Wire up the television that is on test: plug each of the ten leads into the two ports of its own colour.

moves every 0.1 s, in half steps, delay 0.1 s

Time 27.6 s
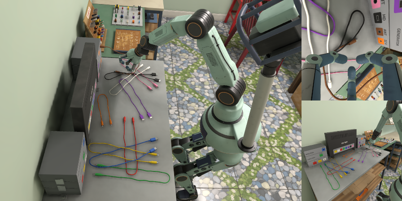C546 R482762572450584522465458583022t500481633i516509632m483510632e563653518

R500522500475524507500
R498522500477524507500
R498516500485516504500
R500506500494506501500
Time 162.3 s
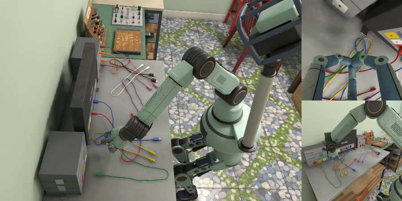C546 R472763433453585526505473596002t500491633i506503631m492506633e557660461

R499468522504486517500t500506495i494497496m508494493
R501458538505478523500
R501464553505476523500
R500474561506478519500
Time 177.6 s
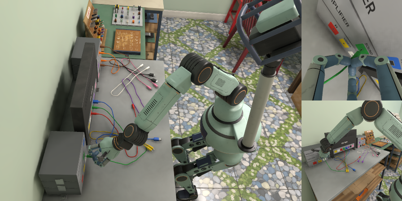C546 R456757411429571500466466588001t500490633i505503630m492506633e555665456

R493494495499500506500t500508494i493496495m511492491
Rt500509494i492496494m512492490
hold
hold
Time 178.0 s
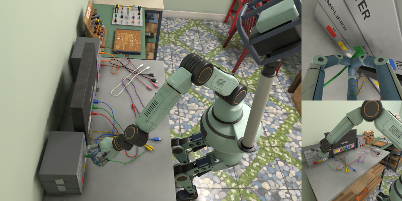C546 R455756410427568500467465588001t500490633i505503630m492506633e555665456

R494500501501500508500t500512491i488493490m516490486
R490502503500500512500t500513490i487492488m518489484
R482502502500500512500t500514490
R476500501501500510500i487492488m519489483
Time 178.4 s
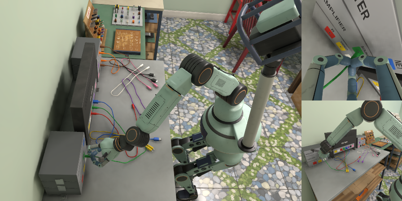C546 R453756410422563501470462588001t500490633i504503630m491505633e555665455

R472500500
R472500500
R472500500
hold
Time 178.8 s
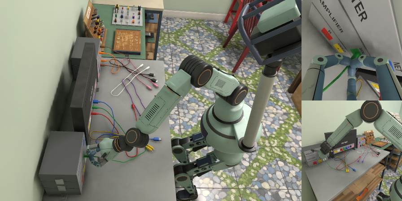C546 R453756410422562500470462588001t500490632i504502629m490505633e554667455

hold
R486500500t500511493i492495494m516491488
R496500499t500509495i494496497m513493492
R500500500t500507496i496498498m511494493
R502502500t500506496i497498499m510495494
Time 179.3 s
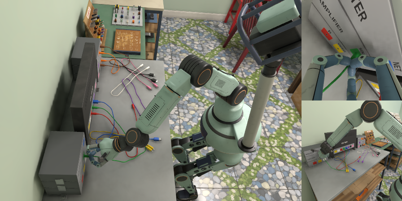C546 R453756410421562501471462588001t500490633i504502629m491505633e554666455

R504502501t500503497i501500499m506497495
R504500501t500496499i507504502m498501498
R506500501t500491500i511507502m493504499
R506498499i511506503m491504500
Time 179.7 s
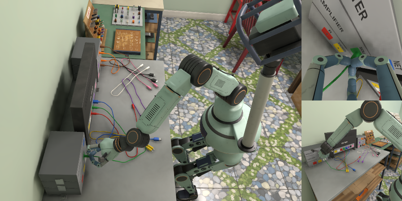C546 R454756410421562501471462588008t500487632i509505631m490506632e555665455

R506498499
R508498501t500498500m497501501
R510490501i501501500m499500500
R514482500502500502500
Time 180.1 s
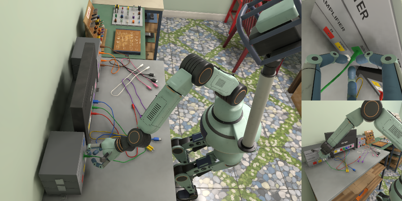C546 R455756410421562501471462588022t500481633i516509633m483509633e556664456

R520474503509490507500
R528470506518480514500
R529472508522476519500
R529478512522476519500
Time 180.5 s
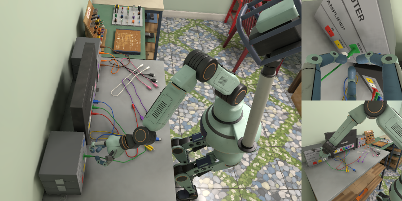C546 R460750411417555498466451580022t500481633i516509633m483509633e560658458

R528486514520476517500
R528490516518474518500
R528494518518472518500
R528496518516470516500
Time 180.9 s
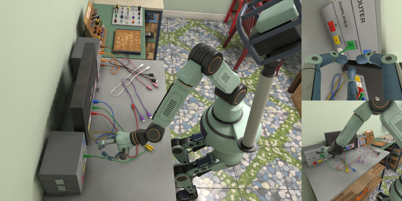C546 R466746414411544489460435565022t500481633i516510633m483509633e563654462

R530498518512468514500
R529500522510468513500
R529502522509466511500
R529502522507466511500
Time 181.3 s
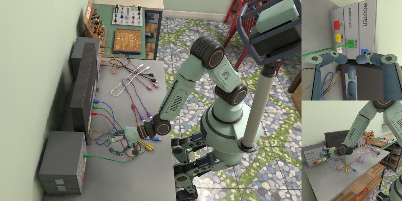C546 R473746419411536471454425548022t500481633i516510633m483509633e564651469

R529504522505466509500
R529506522501466506500
R529508522499466504500
R529508522500466502500
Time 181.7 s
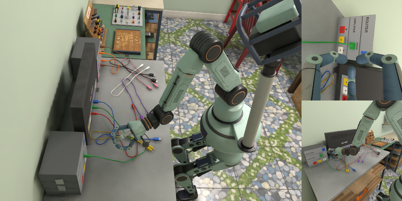C546 R480747424421532448448421531022t500481633i516510633m483509633e563650476

R529508522498466500500
R529508522498466498500
R527510522499464496500
R527510522499462496500
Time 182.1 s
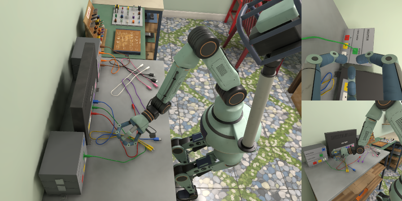C546 R486749428434532432442421520022t500481633i516510633m483509633e561650483

R527510522499462496500
R526510521501462494500
R524510519503462494500
R524510517505462495500
